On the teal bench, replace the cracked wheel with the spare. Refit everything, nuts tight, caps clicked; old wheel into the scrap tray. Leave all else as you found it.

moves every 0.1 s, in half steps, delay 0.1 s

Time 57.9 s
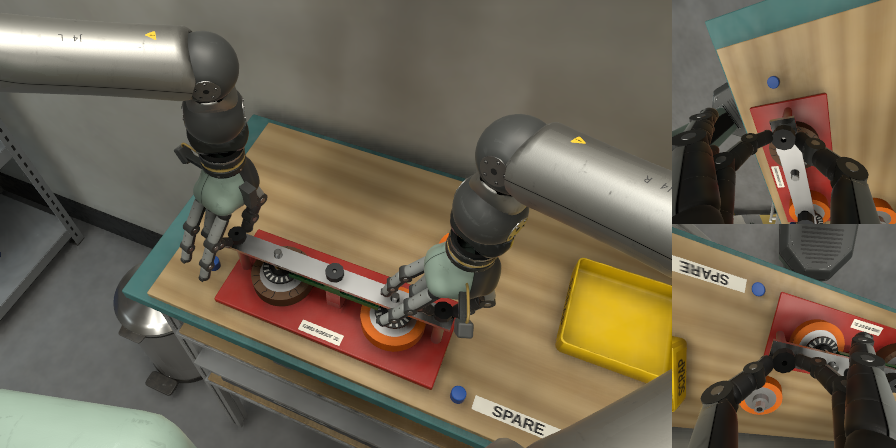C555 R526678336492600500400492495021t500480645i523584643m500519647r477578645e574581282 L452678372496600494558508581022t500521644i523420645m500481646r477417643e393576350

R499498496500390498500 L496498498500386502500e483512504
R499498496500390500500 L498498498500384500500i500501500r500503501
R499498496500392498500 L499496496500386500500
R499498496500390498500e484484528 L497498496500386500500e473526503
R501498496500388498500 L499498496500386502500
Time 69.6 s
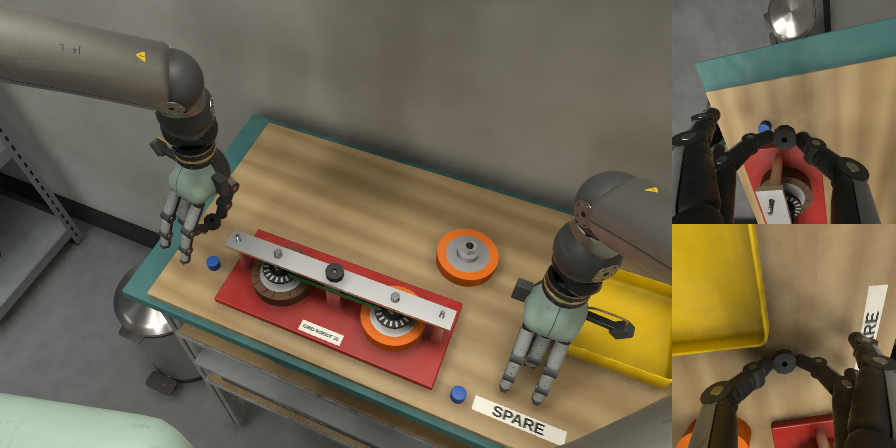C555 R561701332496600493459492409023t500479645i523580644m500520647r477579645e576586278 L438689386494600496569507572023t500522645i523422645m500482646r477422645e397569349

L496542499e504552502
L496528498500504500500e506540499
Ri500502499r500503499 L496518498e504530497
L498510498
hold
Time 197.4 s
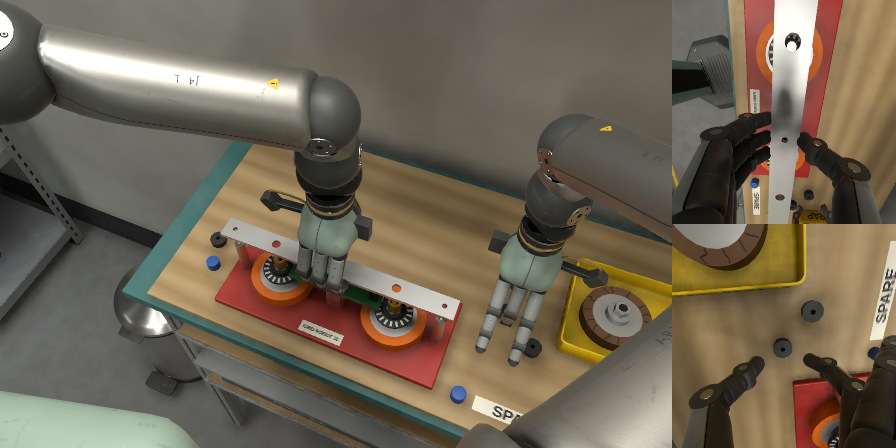C555 R555694347496600493459492409044t500468645i523603629m500530646r477601630e569580291 L489675355500600500543500590026t500523645i523479647m500480646r477480646e422573340

hold
hold
hold
L498498500
hold
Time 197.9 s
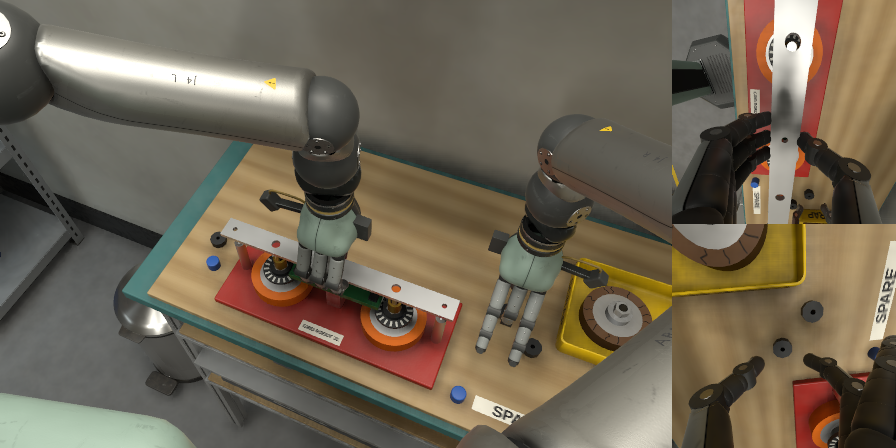C555 R555694347497600493459492409044t500468645i523603629m500530646r477601630e569580291 L489675354500600500543500590026t500523645i523479647m500480646r477480646e422573340

L496496498
hold
hold
L498508498500500502500
L498518498498500502500
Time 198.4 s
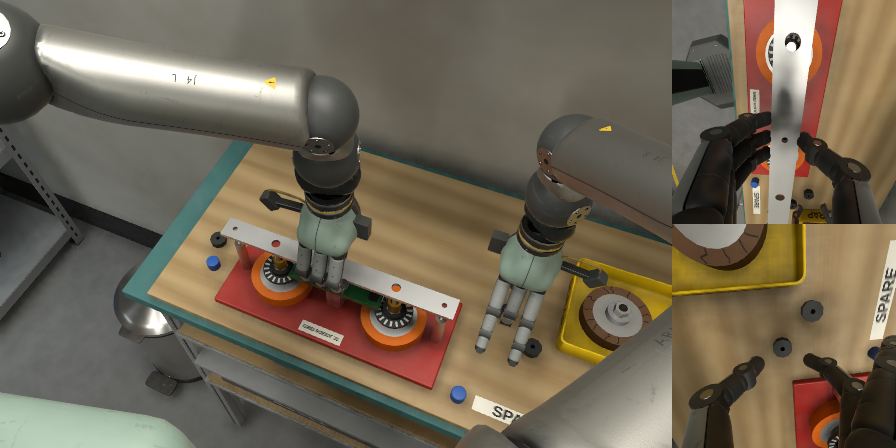C555 R555693347497600493459492409044t500468645i523603629m500530646r477601630e569580291 L489675355500600500543500590026t500523645i523479647m500480646r477480646e422573340

L499516496498500502500
L499506496
hold
L496500498t500473489i500517494r500516494
hold
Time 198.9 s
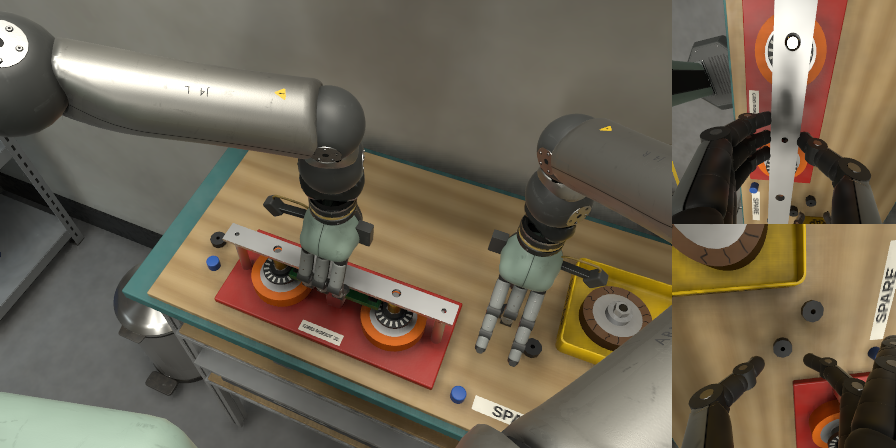C555 R555693347497600493459492409044t500468645i523603629m500530646r477601630e569580291 L489679354498600499543502590026t500523645i523479647m500480646r477480646e424575339

hold
hold
L496508498
L496518498
L496520498
L496514498
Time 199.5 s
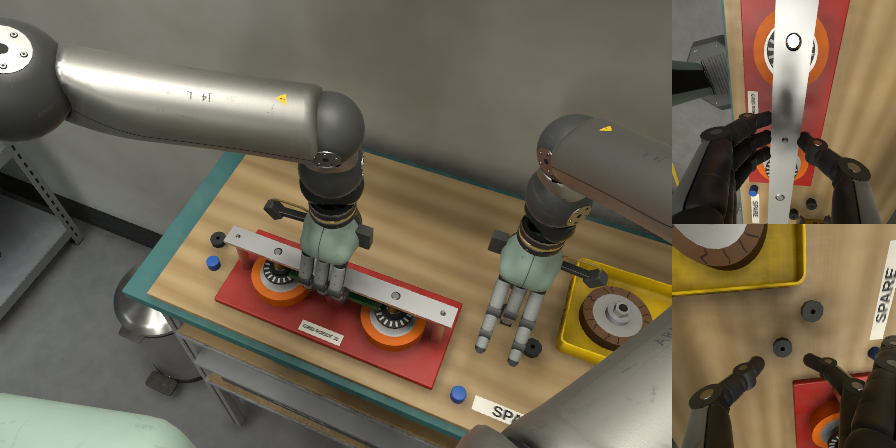C555 R555693347497600493459492409044t500468645i523603629m500530646r477601630e569580291 L489681354499600499543502590026t500523645i523480647m500480646r477480646e425577339

L496508498
hold
hold
hold
Lt500482493i500505499m500512496r500505499
Lt500494502i500489504m500497503r500489504
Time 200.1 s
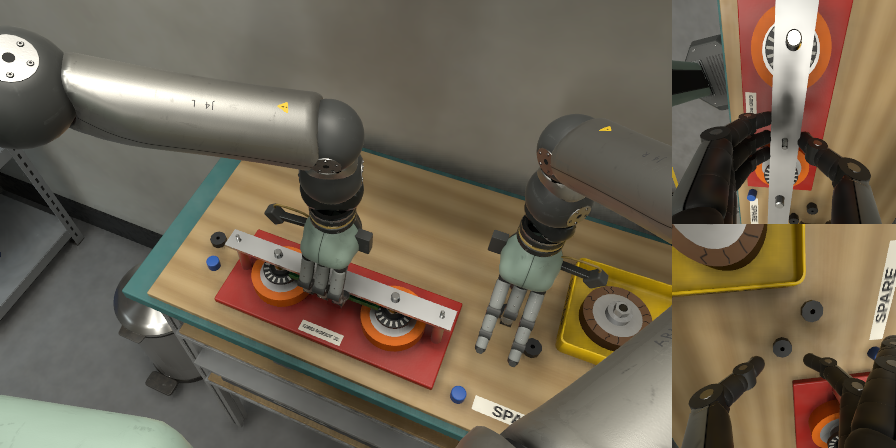C555 R555693347497600493459492409044t500468645i523603629m500530646r477601630e569580291 L489683354499600499543502590026t500523645i523480647m500480646r477480646e425578339

Lt500521507i500458504m500471506r500457504
Lt500543503i500435492m500461503r500431490
Lt500548499i500434480m500458498r500437484
Lt500537494m500471495r500458481
Lt500519495m500482496
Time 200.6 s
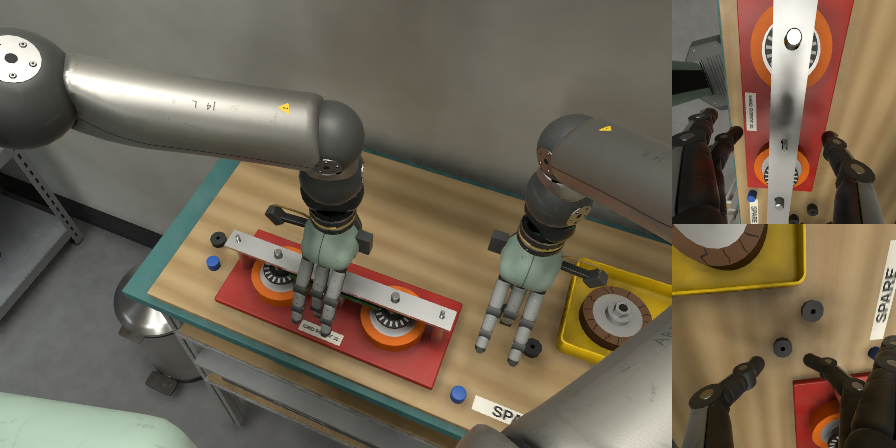C555 R555694347497600493459492409044t500468645i523603629m500530646r477601630e569580291 L489684354498600499543502590106t500561650i523412640m500438650r477411640e425579339

Lt500510496i500491493r500493494
Lt500506498r500495496
R498504498t500503500m500497500 L498494500t500500499m500503500
R499516494t500505500m500495500 L498488498t500494499m500508500
R499524494 L498480498t500490499m500510499
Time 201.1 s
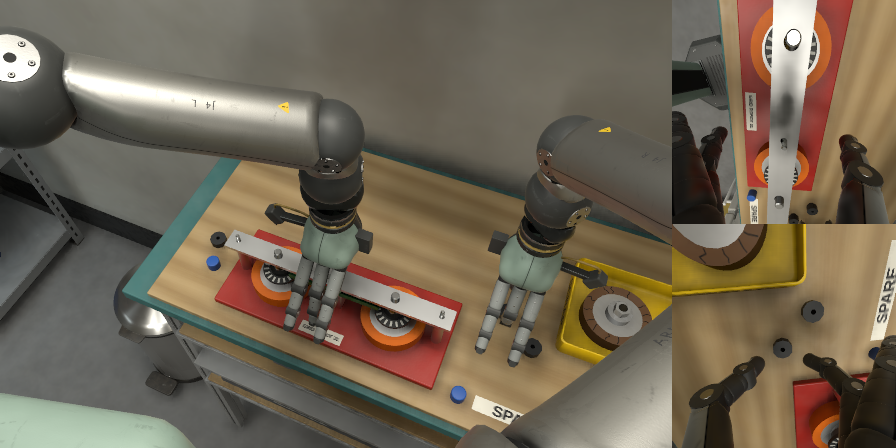C555 R555694347497600493459492409042t500469645i523603629m500529646r477601630e569580291 L489683355499600499543502590126t500574646i523398629m500428647r477398630e425578339

R499530496t500505500m500495500 L496472498t500490499m500510499
R498528498t500505500m500496500 L496464498t500491499m500510499
R496522498t500505500m500496500 L496460498t500492500m500510500
R496512498t500505500m500496500 L485456506500504500500t500493500m500510500
Rt500505500m500496500 L465458518500510502500t500494500m500511500
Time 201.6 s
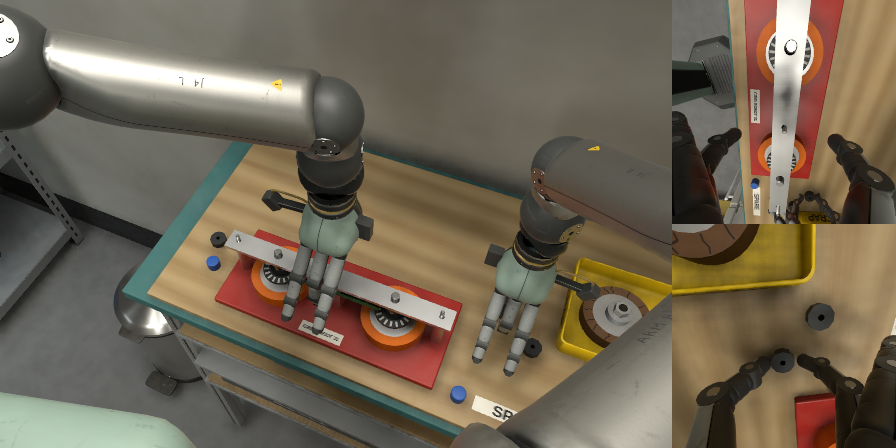C555 R555702346496600493459492409028t500476645i523603629m500522646r477601630e568584292 L489675355499600499543501590098t500560645i523398629m500445646r477397629e424574339

R498498498t500505500m500496500 L441464533498516502500t500493500m500511500
Rt500501500m500499500 L420476546498522502500t500493500m500512500
R498496498t500503499i500499501m500495498r500501499 L406488557498526502500t500492500m500512500
R498490498t500506498i500497503m500490497r500498502 L404500556496526501500t500491500m500512500
R492474499500494500500t500508497i500493506m500487495r500494505 L406508557496526501500t500491500m500510500e448486516
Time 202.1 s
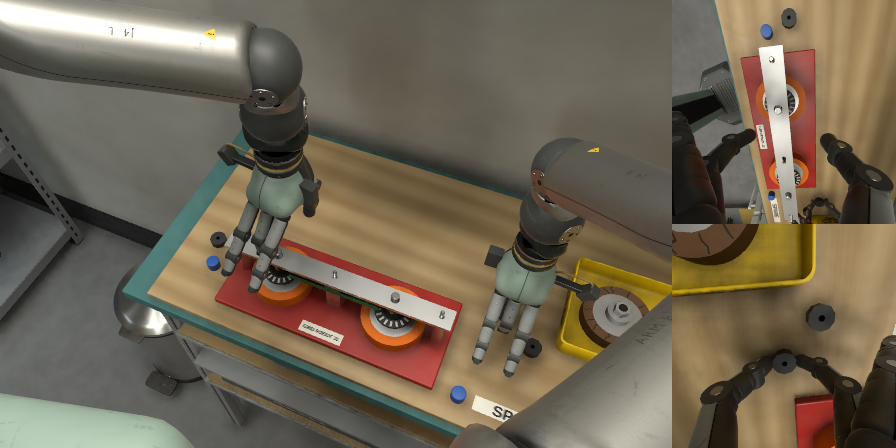C555 R555702346497600493459492409023t500479645i523602630m500520646r477601631e568584292 L470668366497600498559504581071t500551645i523398629m500462646r477397629e410566345

R482454500502484500500i500492506m500488496r500492506 L406518555498528502500t500491500m500505500
R462440501504458501500t500509497i500493506m500488496r500492506 L409528553498526502500t500491500m500504500
R435432504506426501500i500494505r500493505 L411540551498524502500t500491500
R414430509506402501500i500493504r500493504 L421556546498522500500t500490500e472538511
R408438510506392501500i500495503r500494504 L435574538498518500500t500498499m500504499e478564511
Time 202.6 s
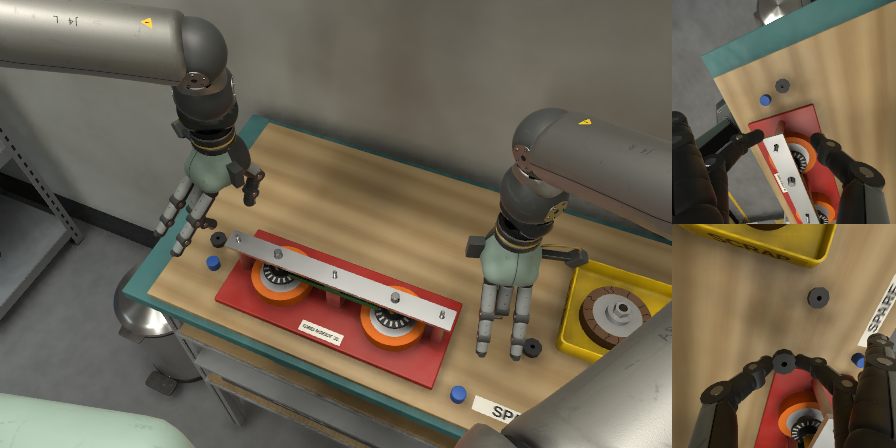C555 R545688347498600496500496400021t500480645i523593637m500519646r477591639e569577291 L446676381494600496577507564051t500538645i523398629m500470647r477397629e396565349

R406450508504390501500r500495503 L454576526500512502500t500496499i500502502m500509498r500502502e493576507
R406458508504390499500r500495503e462456544 L474564513500508500500i500500499m500499500r500500499e499564504
R406462506504388499500r500497502 L492542501m500499501
R406464506502388498500 L498516498502500500500t500497500i500498498m500495501
R404468506502388496500 Li500498498r500498498
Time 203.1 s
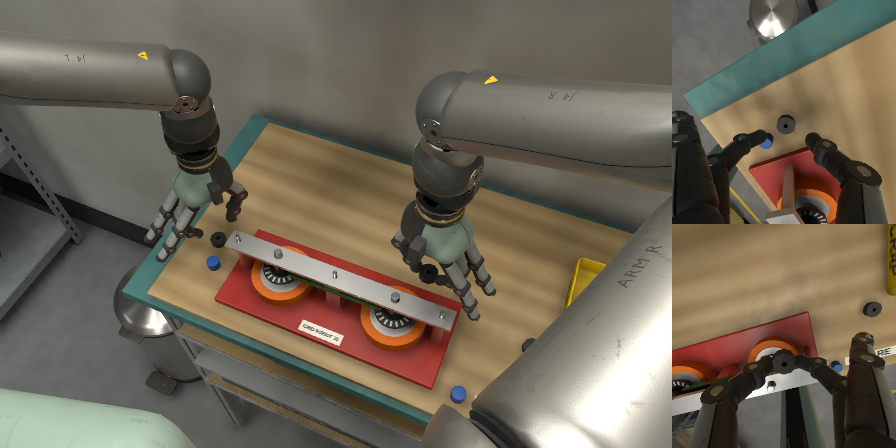C555 R520676350501600500587499450021t500480645i523584643m500519646r477584643e561565300 L438693387494600495582508557044t500534645i523401632m500472646r477400632e393580350

R404474508502390496500r500501499 Lr500498498
R406482508501390494500e427468553 L496498498i500496496
R404490510501388492500 Li500497498
R418502508501404494500r500498501 Lr500498498
R441518505501432496500 Li500497497r500495496
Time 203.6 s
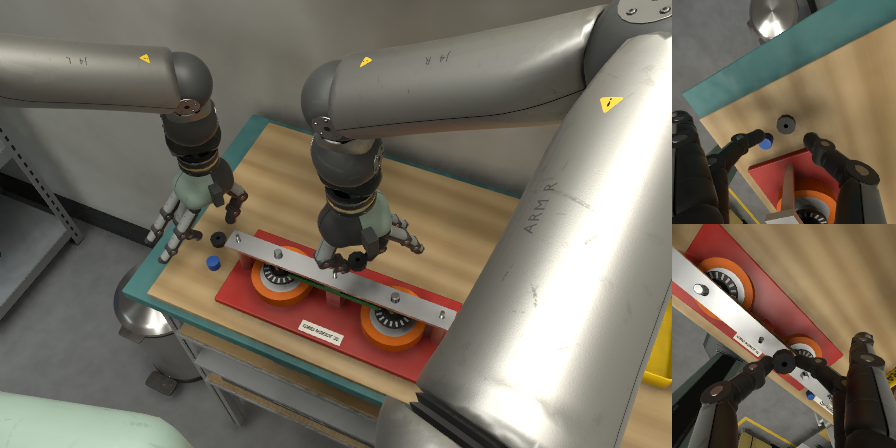C555 R495671353505600504587494550021t500480645i523584643m500519646r477584642e543556314 L438693386493600496582508557044t500532645i523400631m500470646r477402633e393580350

R468520500500460498500
hold
R500500498500498500500
Lr500498498
hold
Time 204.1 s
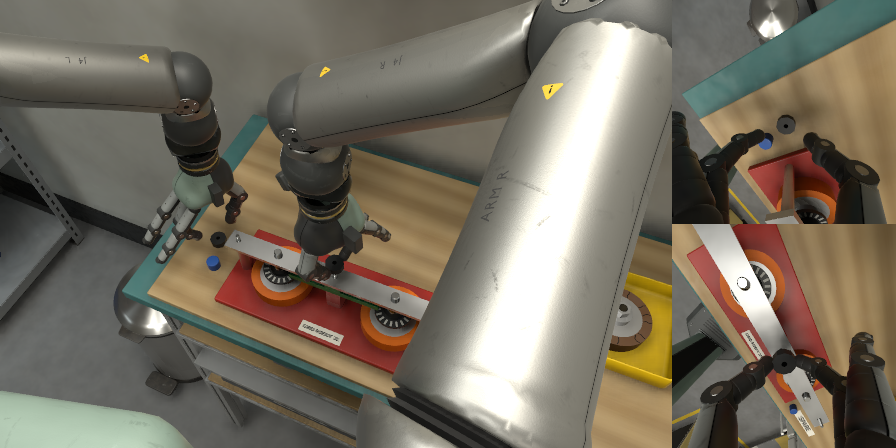C555 R489674353505600505571493570021t500480645i523584643m500519646r477582644e536557319 L438693386493600496582508557044t500532645i523397629m500470646r477399630e393580350

R497502496
R497506496 Lr500498498
R497506496 Lr500497497
R499504496
R501504496
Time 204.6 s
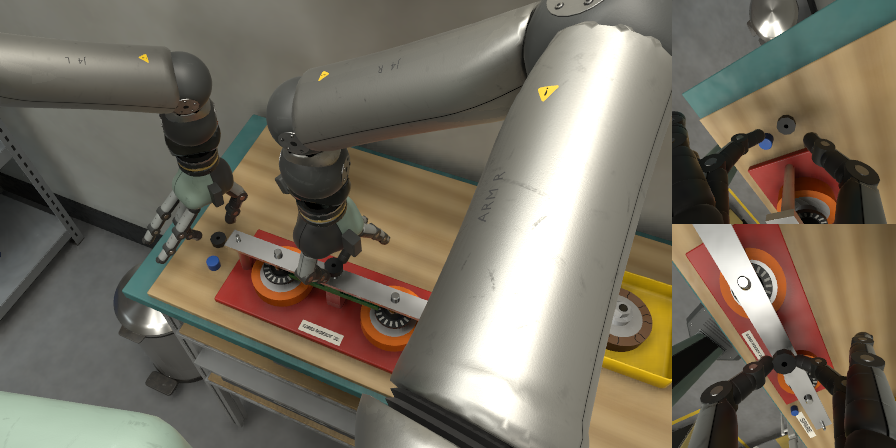C555 R489676353505600505572493570021t500480645i523584643m500519646r477582644e536558319 L438693387493600496582508557044t500532645i523397629m500470646r477399631e393580350

hold
R498500498
hold
hold
hold
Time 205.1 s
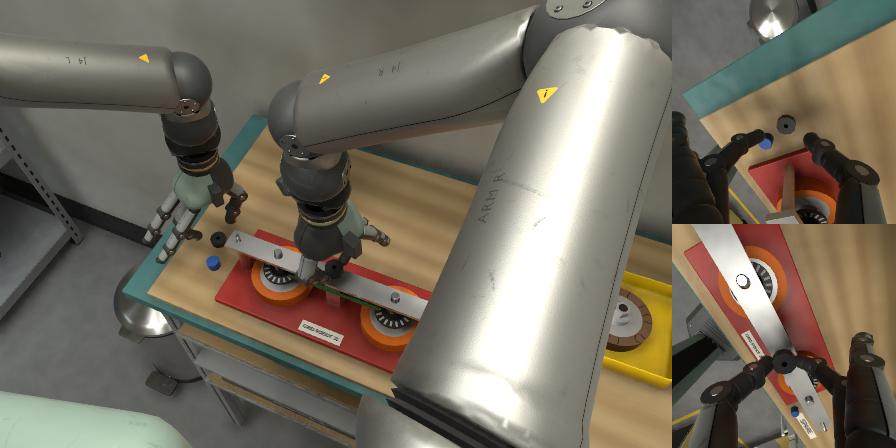C555 R489677353505600505572493569021t500480645i523584643m500519646r477582644e536558319 L438693386493600496582508557044t500532645i523397629m500470646r477399631e393580350

R498502498
R498508498
R500510498
R500506498500506500500
R498502498500546500500
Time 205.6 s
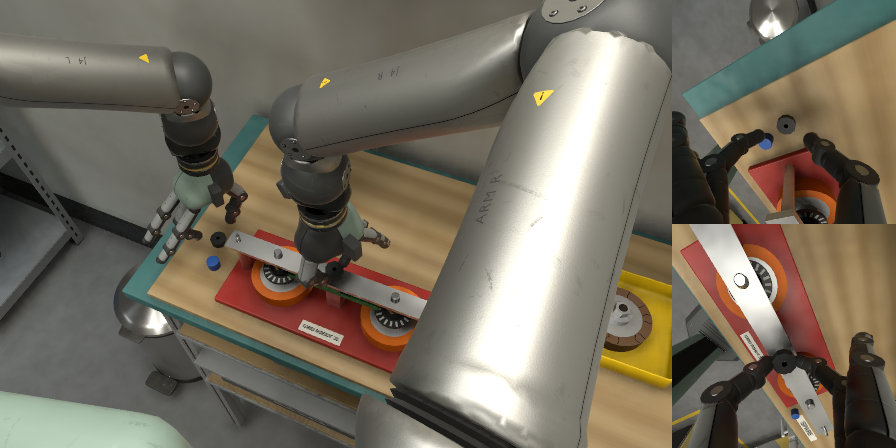C555 R489678353505600505572493569021t500480645i523584643m500519646r477582644e535559320 L438693386493600496582508557044t500532645i523397629m500470646r477399631e393580350

R498500498500590500500
R498500498500610500500
R500500498500614500500e501526504
R500500498500614502500
R500500498500614500500
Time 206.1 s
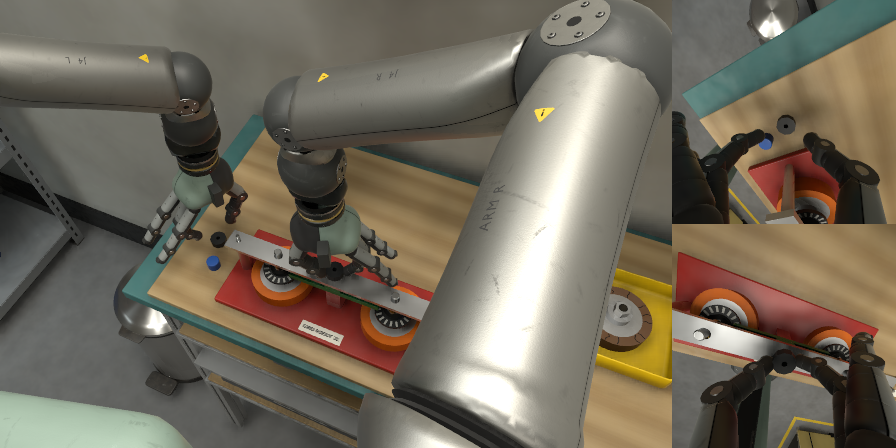C555 R489679353507600499599493489021t500480645i523584643m500519646r477582644e536565320 L438693387494600496582508557044t500532645i523397629m500470646r477399631e393580350

R501500496498614500500
R502500496500612500500
R502500496500614500500e515528494
R501500496500616500500
R501500496500614500500
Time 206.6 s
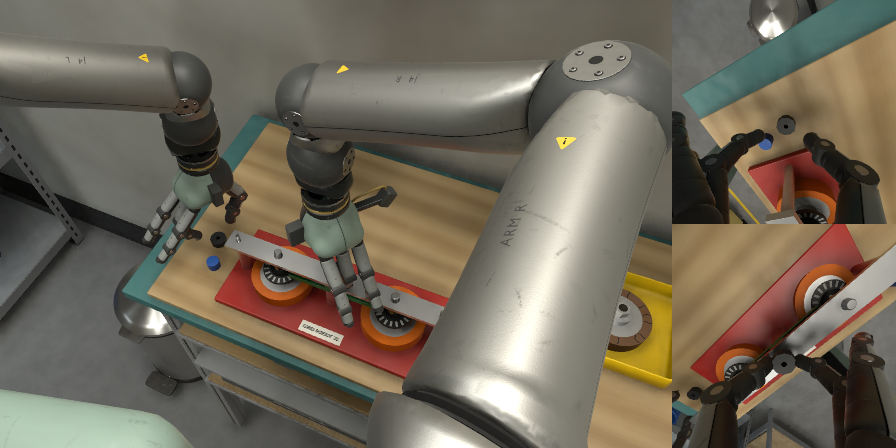C555 R489679353503600494538493408021t500480645i523584643m500519646r477582644e540573319 L438693387494600496582508557044t500532645i523397629m500470646r477399631e393580350

R501500494500614502500e520516488
R501500494500612502500e513500492 Le508504501
R501500494498614500500
R501500494498614500500
R501500494500614500500e520524484
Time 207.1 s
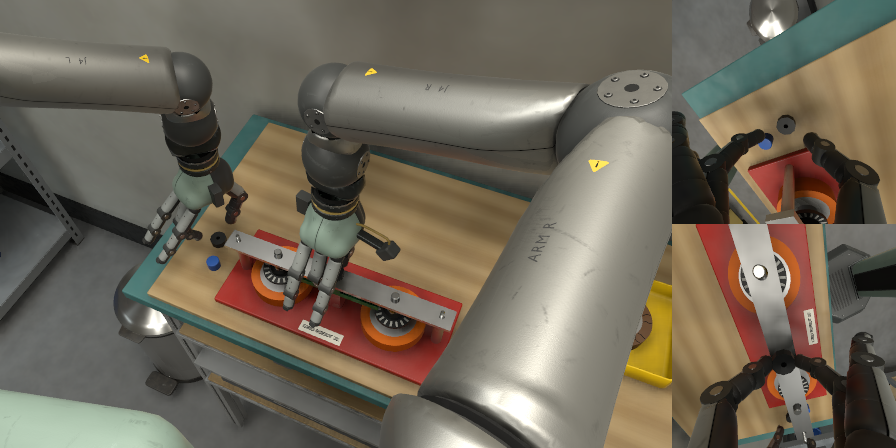C555 R489679353495600495437493423021t500479645i523584643m500518646r477582644e545577316 L438693386494600496582508557044t500532645i523397629m500470646r477399631e393580350

R499500494500614500500
R499500494500612502500
R499500494500614502500e514522488
R499500494500614500500
R497500494500612500500e500504500
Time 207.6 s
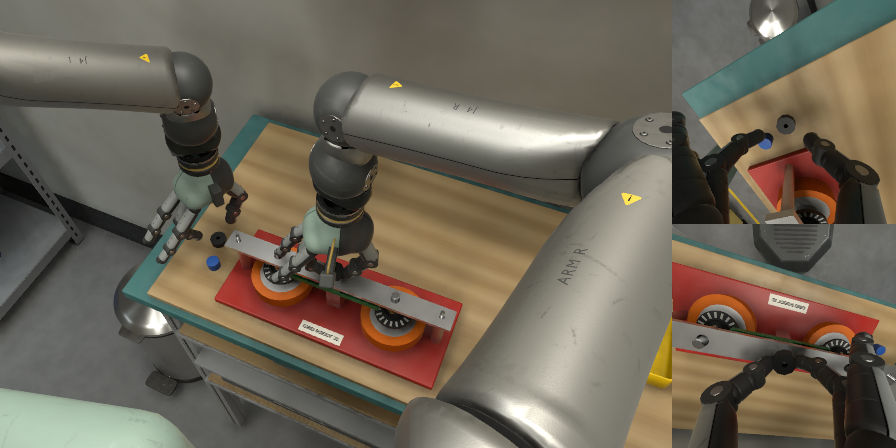C555 R489679353493600502402493520021t500480644i523584643m500519646r477582644e551583312 L438693386493600496582508557044t500532645i523397629m500470646r477399631e393580350

R497498496500612500500e493494507
R497498496500614500500
R497498496500614502500e489498509
R496500498500614502500e484492512
R496500498500604500500
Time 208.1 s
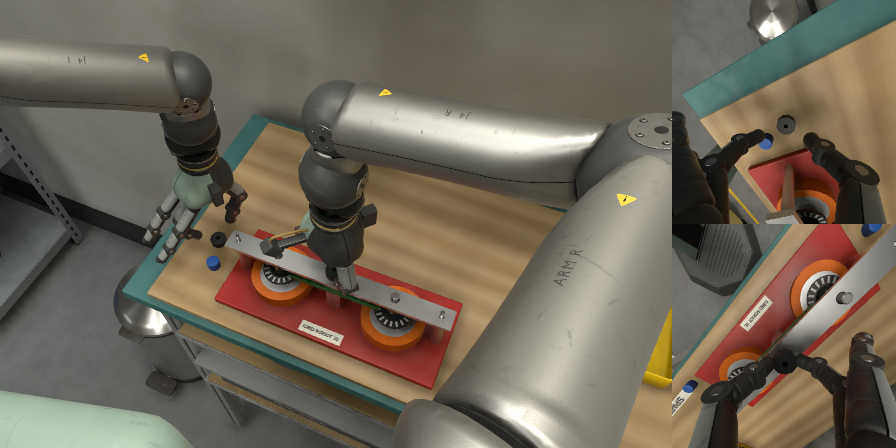C555 R489679353498600507470493595021t500481644i523584643m500520646r477582644e550584312 L438693387494600496582508557044t500532645i523397629m500470646r477399631e393580350

R498498498500568500500
hold
hold
hold
R498498498500498500500t500504499i500503498m500493498
R498498498500494500500t500499500i500501500m500499500
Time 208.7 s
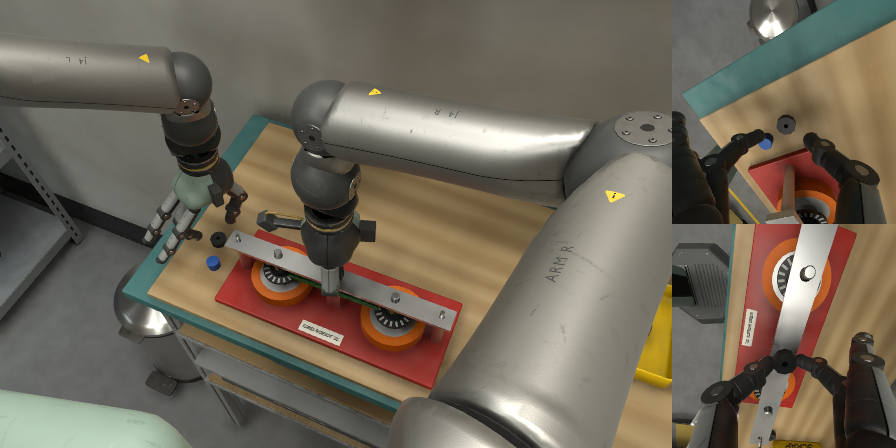C555 R489679353501600507510493599021t500481644i523584643m500520646r477582644e548584313 L438693386493600496582508557044t500532645i523397629m500470646r477399631e393580350

R498498498500490500500m500501500
R498498498500482500500t500499500
R500498498500446500500t500499500m500501500e502486500
R500498498500406500500t500498500m500501500r500501499
R500496498502388500500t500495500i500503498m500504500r500504498
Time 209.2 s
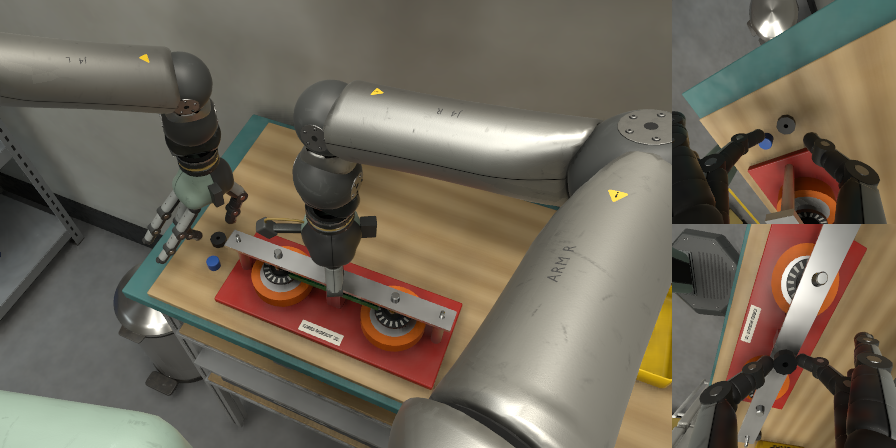C555 R489679353499600507488493599025t500479645i523584643m500522647r477582644e549583313 L438693387493600496582508557044t500532645i523397629m500470646r477399631e393580350

R500496498502386500500t500495500m500504500
R500498498500386498500i500505497r500505497e496480503 Le508504499
R498498500500384498500i500510493m500501500r500510494
R496498501502382500500i500510493r500510493
R498500500500384500500t500499500i500506496r500511492e484478512
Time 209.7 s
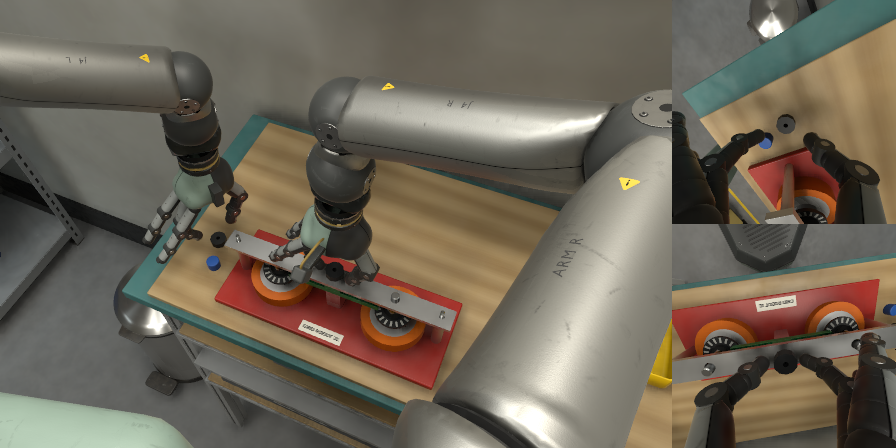C555 R489678353494600503407493537034t500474645i523591639m500526647r477589640e550578313 L438693386493600496582508557044t500532645i523397629m500470646r477399631e393580350

R498498498500384498500i500504497r500509493
R498496498500384498500i500505496
R498498498500384500500i500506495r500504497e474476517
R498498500500384500500
R498498500502386500500i500503497
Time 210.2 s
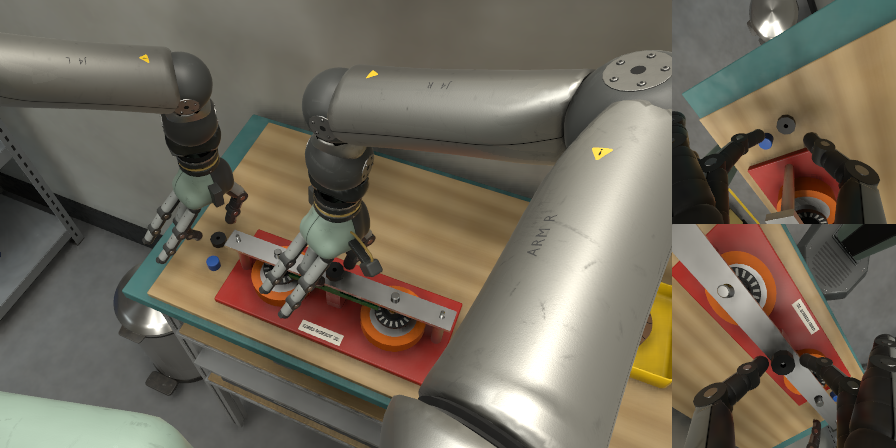C555 R489679353495600495424493435035t500473645i523599632m500526647r477601630e545571316 L438693386493600496582508557044t500532645i523397629m500470646r477399631e393580350

R496498499502384500500i500502498r500502498e465470518
R496498498500384498500
R498498498500384498500i500503497
R499498496500386500500
R498498498502386500500e481490508
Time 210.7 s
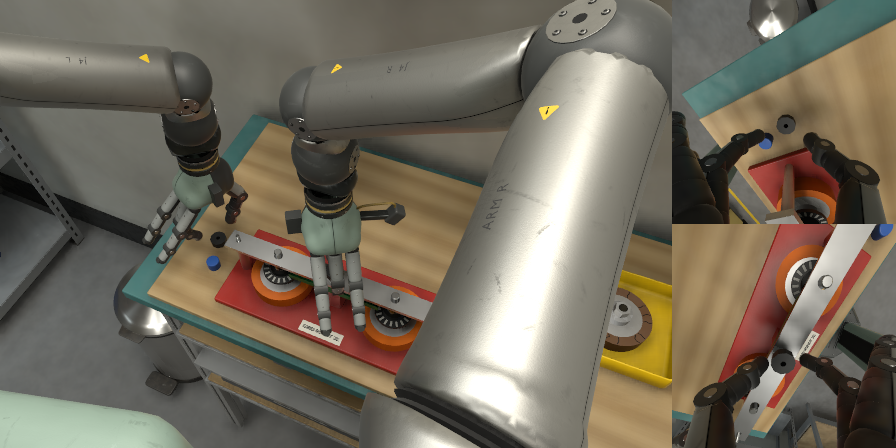C555 R489679353502600493523492403035t500473645i523600631m500526647r477601631e536564320 L438693386493600496582508557044t500532645i523397629m500470646r477399631e393580350

R498498498502386500500i500504497
R499500496500386500500e494500503
R499498496500384498500i500502498e500508502
R499498496502384498500e506508499
R498498498502386500500e506500497
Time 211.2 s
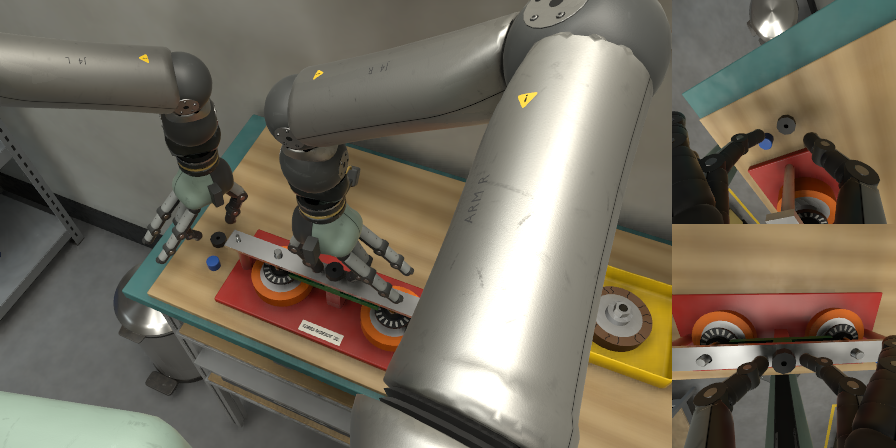C555 R489679353507600498597493475035t500473645i523603629m500526647r477601631e533562321 L438693386493600496582508557044t500532645i523397629m500470646r477399631e393580350

R498498498500384500500e511502495
R501498496500386498500
R501498496500392498500
R498498498500432500500
R498498498500476500500
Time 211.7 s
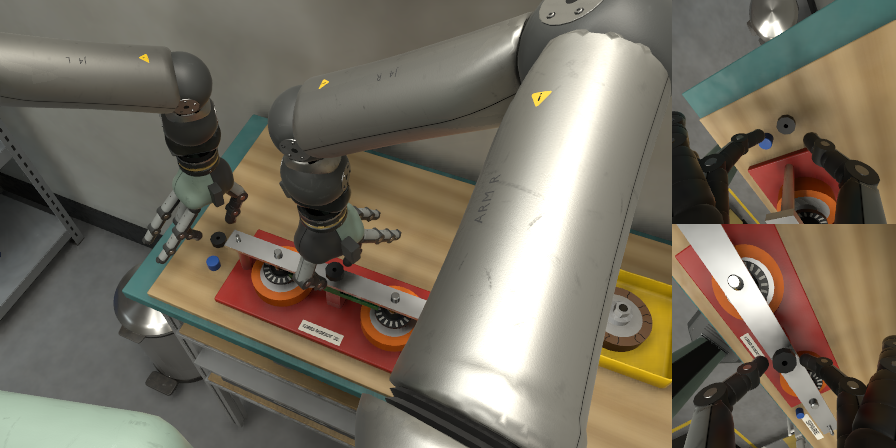C555 R489679353505600505569493572035t500473645i523603629m500526647r477601631e535559320 L438693386493600496582508557044t500532645i523397629m500470646r477399631e393580350

hold
hold
Rt500501500m500498500r500502498
Rt500505500m500495500
Rt500508500m500495500
Rt500505500m500495500r500502498
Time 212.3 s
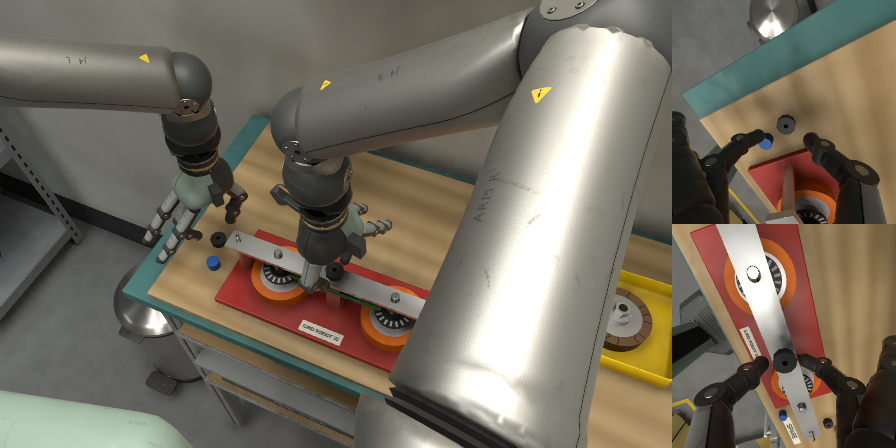C555 R489679353505600505561493579032t500474645i523603629m500524647r477601631e535559320 L438693386493600496582508557044t500532645i523397629m500470646r477399631e393580350

Rt500505500m500495500
Rt500501500m500499500
Rt500503499i500498501m500494498r500502498
Rt500506498i500494505m500489496r500499501
R498498498500508500500t500508497i500494505m500487495r500495504
R498498498500548500500i500494505r500493505
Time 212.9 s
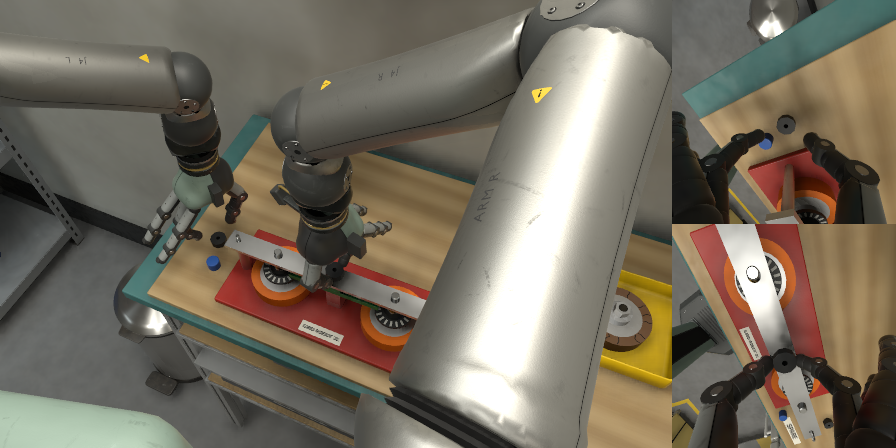C555 R489679353505600505561493579022t500480645i523599632m500520646r477599633e535559320 L438693386493600496582508557044t500532645i523397629m500470646r477399631e393580350

R498498498500592502500t500508498i500494505m500487496r500493505
R498498500500614500500i500493505r500493505
R498498498500616500500i500493504r500493504e497524506
R498498498500618500500t500508497i500493504r500493504
R500498498500616500500i500493504r500495503
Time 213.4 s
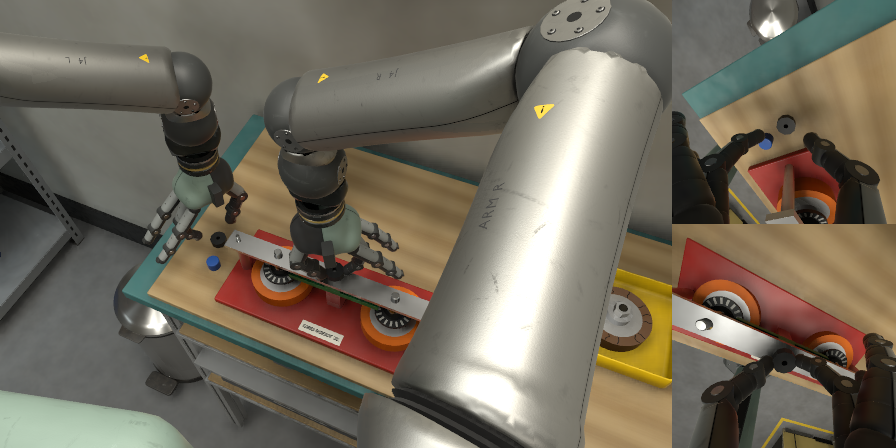C555 R489679353507600500600493501021t500480645i523589639m500519646r477587640e536564320 L438693387493600496582508557044t500532645i523397629m500470646r477399631e393580350

R500498498500618500500i500493504r500494503
R500498498500618500500i500493504
R500498498500616500500i500493503
R501498496500616500500t500509497r500497501e515522494
R501498496500618500500
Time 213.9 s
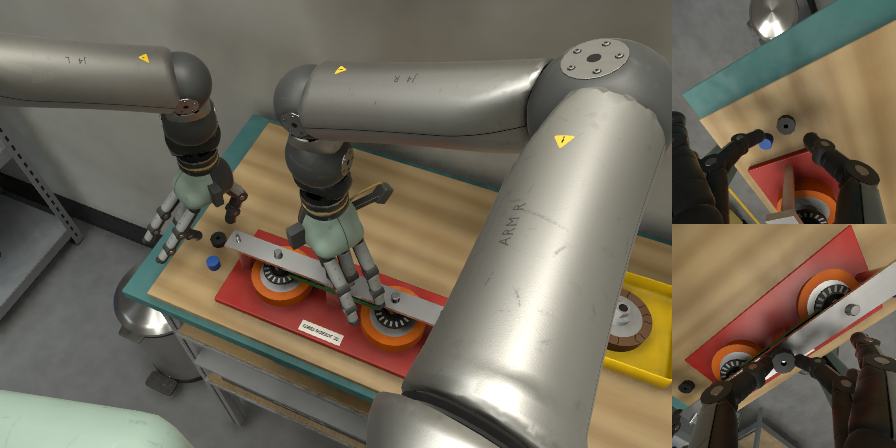C555 R489679353503600494545493411021t500480645i523579644m500518646r477581644e540573319 L438693387494600496582508557044t500532645i523397629m500470646r477399631e393580350

R501500496498616500500
R502498496498618502500e515510490 Le506506499
R501498496500618500500
R501498494500616500500e518516488 Le506504499
R501498494500616500500
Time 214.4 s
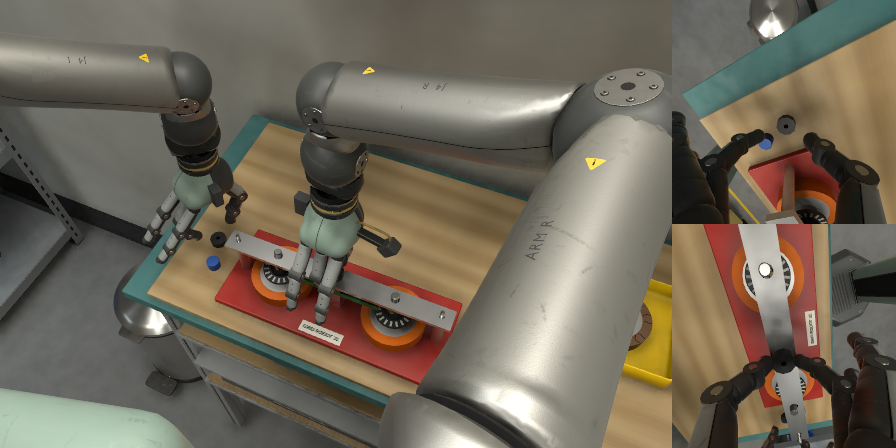C555 R489679353496600494441493420021t500479645i523577645m500518646r477579645e545577316 L438693386493600496582508557044t500532645i523397629m500470646r477399631e393580350

R501500494500616500500
R501498494500618502500e518522486
R499498494500616502500
R499500494500616500500
R499498494500616500500
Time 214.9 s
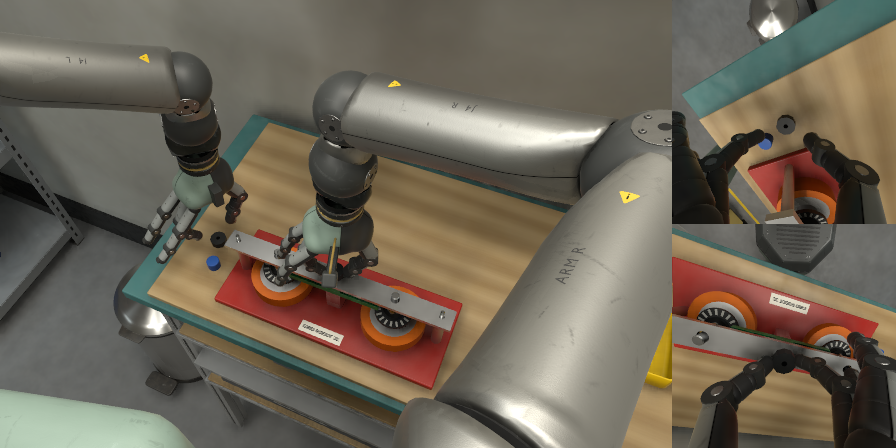C555 R489679353493600501402493516021t500480645i523577645m500519647r477579645e550583312 L438693387493600496582508557044t500532645i523397629m500470646r477399631e393580350

R497498494500616500500e498518500
R497498496500614500500e493504505
R497498496500612502500e489490511
R497498496500612502500
R497498496500608500500e482496514
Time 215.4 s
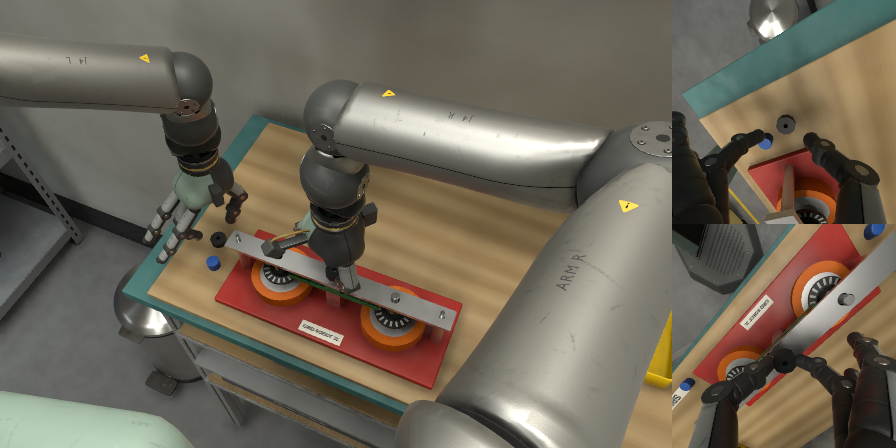C555 R489679353498600507468493594021t500481645i523577645m500519647r477579645e551585312 L438693386493600496582508557044t500532645i523397629m500470646r477399631e393580350

R496498498500574500500e484482514
R498498498500530500500
R498498498500506500500
R498498498
Rt500506498m500489496r500499500
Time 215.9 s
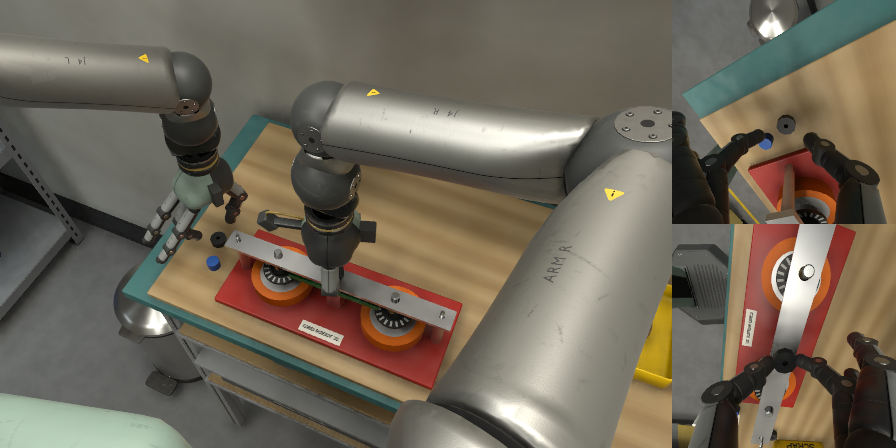C555 R489679353501600507511493599021t500481644i523577645m500519647r477579645e548583314 L438693387493600496582508557044t500532645i523397629m500470646r477399631e393580350

R498498498500496500500t500503499m500495498
R498498498500494500500t500499500m500501500r500501500
R498498498500492500500r500501500
R498498498500488500500t500499500
R498498498500454500500t500499500m500501500
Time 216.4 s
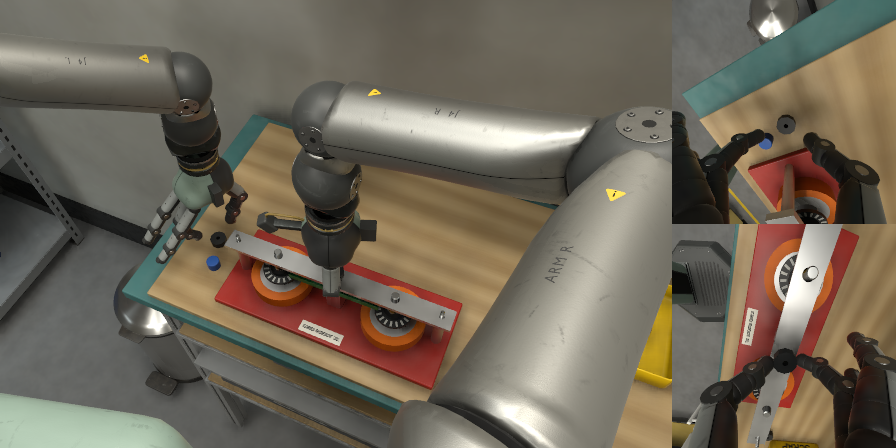C555 R489679353500600507506493600024t500479645i523577645m500521647r477579645e548583314 L438693386493600496582508557044t500532645i523397629m500470646r477399631e393580350

R498498498500412500500t500497500i500502499m500502500r500501499
R500498498502388500500t500494500i500507497m500505500r500507497e504480499
R502498498502384498500t500493500i500513493r500513493
R500498500500384498500t500496500i500514492m500502500r500514492
R498498500500384500500i500513491r500513491
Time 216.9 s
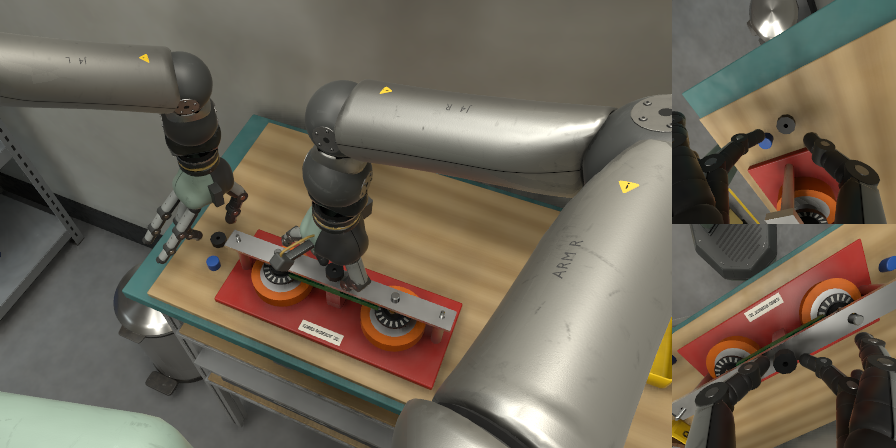C555 R489679353495600505427493568035t500474645i523586641m500526647r477588640e550579312 L438693386493600496582508557044t500532645i523397629m500470646r477399631e393580350

R498498500500386500500i500511493r500511491e491478509
R500498500500384500500i500508494r500508493
R498498500502384500500i500506495r500505496
R496498498502386500500r500503498
R498498498500384498500i500504496e471472519
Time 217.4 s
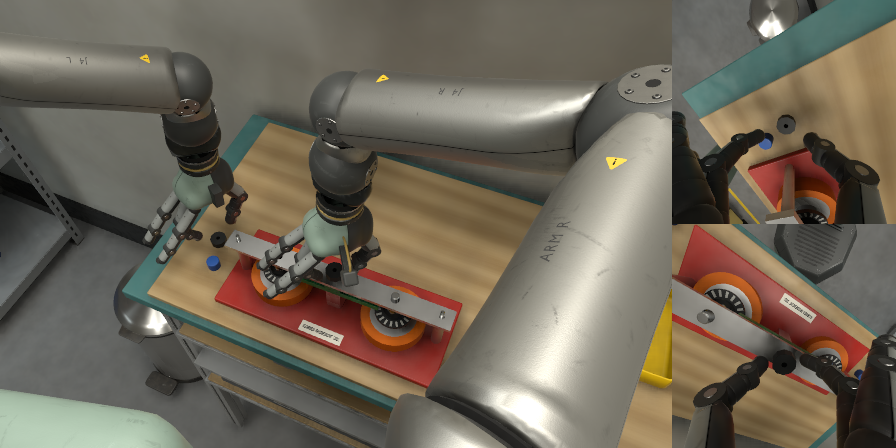C555 R489679353493600498406492467035t500473645i523598633m500526647r477602630e548574314 L438693386493600496582508557044t500532645i523397629m500470646r477399631e393580350

R498498500500384498500i500504496
R496496499502386498500
R496496499502384500500e465470518
R499498496500382500500
R498498498500386498500i500504496
